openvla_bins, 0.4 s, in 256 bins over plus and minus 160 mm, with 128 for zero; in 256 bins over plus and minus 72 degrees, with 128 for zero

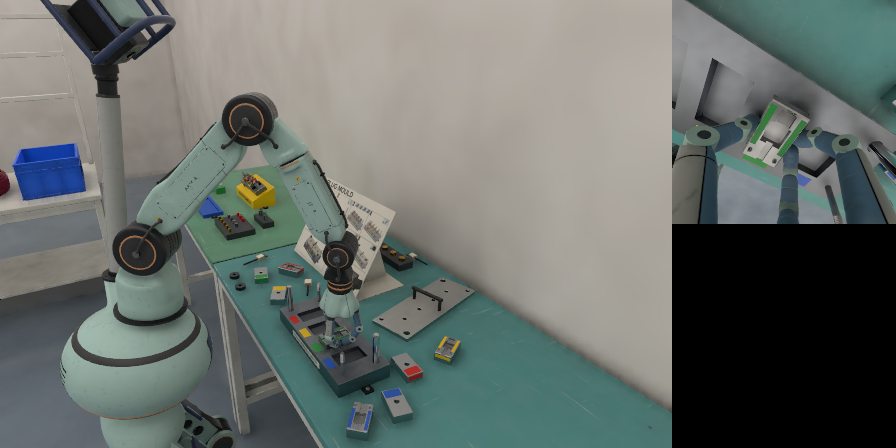R 6 288 1143, -2 91 42, 48 38 -79, 33, tips 0 -39 147, 9 15 141, -9 15 141. Base. Camera 765, -2 -92 -39

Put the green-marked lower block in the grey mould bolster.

128 128 128 128 128 128 87 128 106 132 141 140 132 114 139 133 128 128 128
